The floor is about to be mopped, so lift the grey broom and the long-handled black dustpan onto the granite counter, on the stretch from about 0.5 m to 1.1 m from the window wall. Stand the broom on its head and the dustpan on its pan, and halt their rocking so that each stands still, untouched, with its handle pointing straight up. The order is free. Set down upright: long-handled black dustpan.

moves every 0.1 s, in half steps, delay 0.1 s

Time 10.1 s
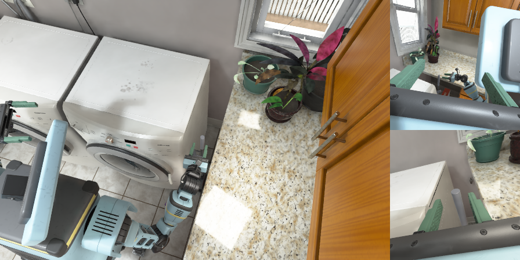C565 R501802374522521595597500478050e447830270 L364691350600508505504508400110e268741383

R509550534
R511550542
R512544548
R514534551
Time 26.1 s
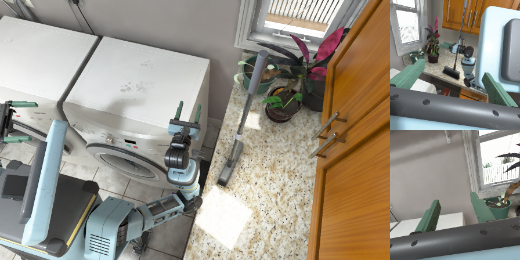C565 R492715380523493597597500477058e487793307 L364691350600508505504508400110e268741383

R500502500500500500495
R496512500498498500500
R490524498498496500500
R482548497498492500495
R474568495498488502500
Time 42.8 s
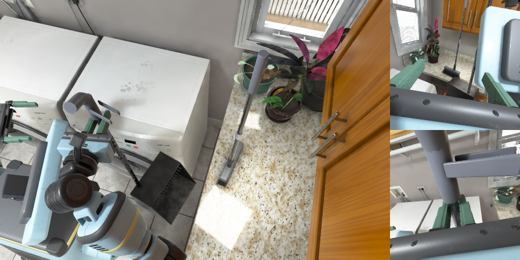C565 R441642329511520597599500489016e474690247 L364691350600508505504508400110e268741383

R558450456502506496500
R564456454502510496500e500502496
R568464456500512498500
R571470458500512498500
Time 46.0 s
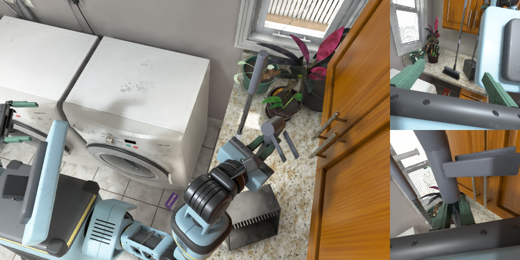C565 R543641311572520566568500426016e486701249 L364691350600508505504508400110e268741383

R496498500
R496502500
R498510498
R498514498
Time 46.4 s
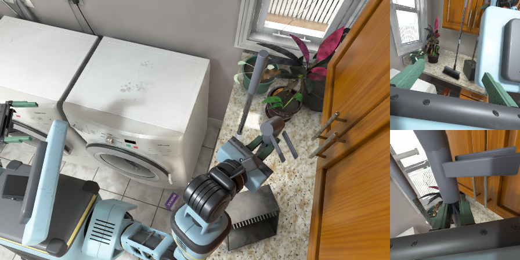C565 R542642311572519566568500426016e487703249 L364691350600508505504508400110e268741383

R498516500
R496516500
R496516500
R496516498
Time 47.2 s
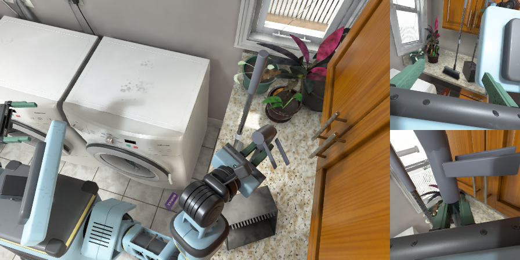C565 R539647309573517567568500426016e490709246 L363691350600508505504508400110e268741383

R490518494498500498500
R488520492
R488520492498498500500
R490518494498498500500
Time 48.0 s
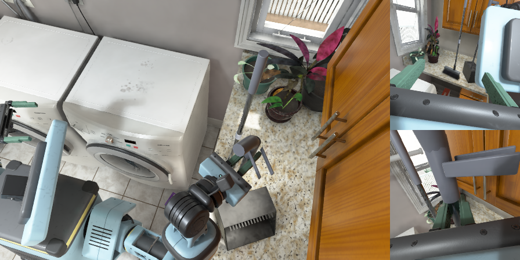C565 R532648305573513567568499426016e492714243 L363691350600508505504507400110e268741383

hold
hold
hold
R498498500498500500530
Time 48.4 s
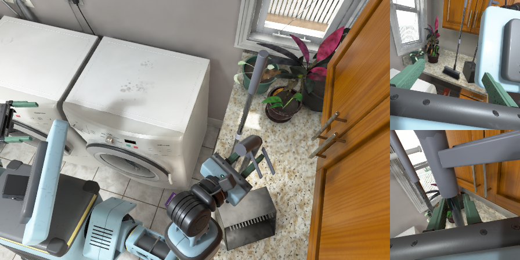C565 R533651306573514567568501426030e492716243 L364691350600508505504508400110e268741383

hold
hold
hold
R500500498
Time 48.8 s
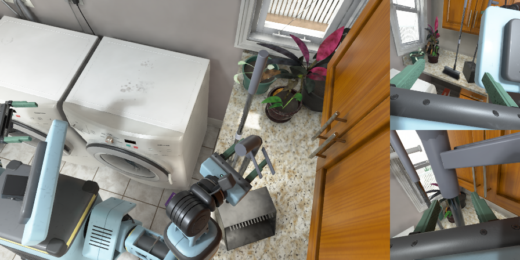C565 R533651306573514567568500426060e492715243 L364691350600508505504508400110e268741383

R492500494
R484500485
R473502475e504512496
R463504467
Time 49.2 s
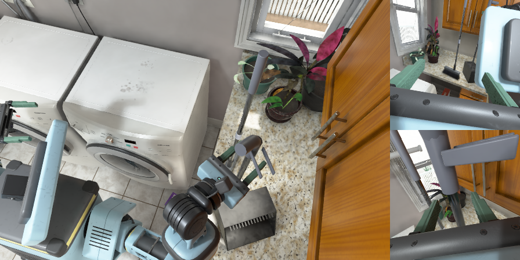C565 R530651303573514567568500426060e492716243 L364691350600508505504508400110e268741383

R455504458500500500500
R450504454
R448504452
R450504452
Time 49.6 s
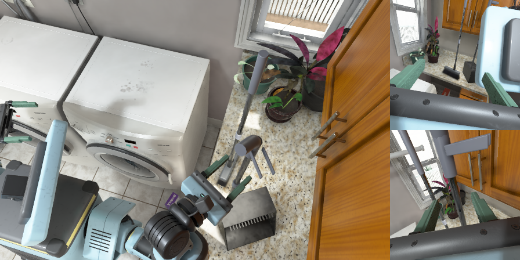C565 R520652294573514567568500426060e492718239 L364691350600508505504508400110e268741383

R453502456
R459502463
R469504473
R481502481
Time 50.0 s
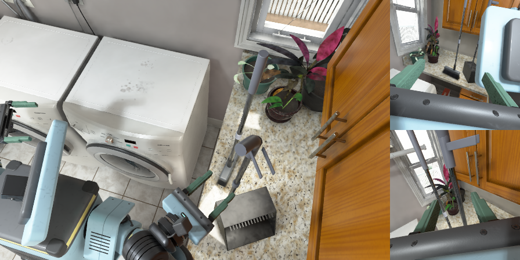C565 R511652285573514567568500427060e490718236 L364691350600508505504508400110e268741383

R490500492
hold
R500500500
hold
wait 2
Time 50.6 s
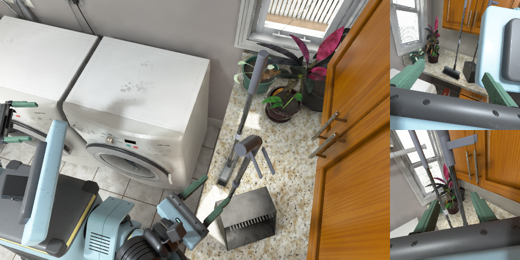C565 R510652284573514567568500427060e490718236 L364691350600508505504508400110e268741383

hold
R502500502
hold
hold
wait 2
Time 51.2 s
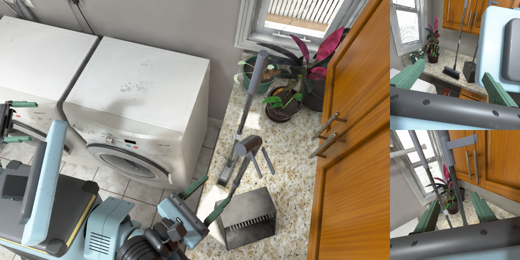C565 R510652284573514567568500427060e490718236 L364691350600508505504508400110e268741383

hold
hold
hold
hold
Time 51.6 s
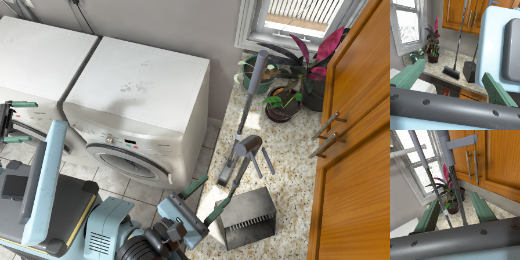C565 R510652284573514567568500427060e490718236 L364691350600508505504508400110e268741383

hold
hold
hold
hold
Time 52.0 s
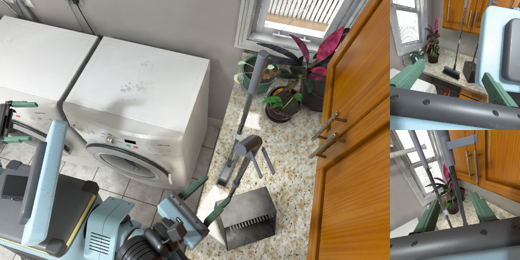C565 R510652284573514567568500427060e490718236 L364691350600508505504508400110e268741383

done
